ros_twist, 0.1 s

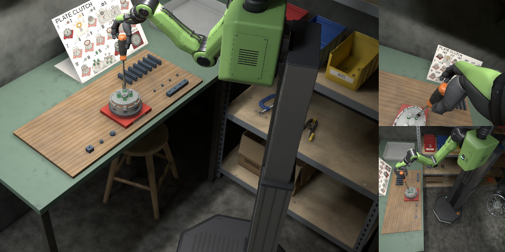R 545 -271 1170, 12 14 -98, 75 -66 0, 65, tips 15 7 125, 24 87 126, 7 87 125, -10 40 66. Base. Camera -8 1325 2317, 12 -72 -69, -98 -20 4

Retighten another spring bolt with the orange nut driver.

twist: {linear: {x: -0.012, y: -0.008, z: -0.045}, angular: {x: 0.00, y: 0.00, z: 0.00}}
gripper: {position: 0.064}
thumb: {thumb_x: 0.000, thumb_y: 0.000, thumb_z: 0.000}
index: {index_x: 0.000, index_y: 0.000, index_z: 0.000}
middle: {middle_x: 0.000, middle_y: 0.000, middle_z: 0.000}
ring: {ring_x: 0.000, ring_y: 0.000, ring_z: 0.000}
cmd_vel: {linear: {x: 0.000, y: 0.000}, angular: {z: 0.00}}
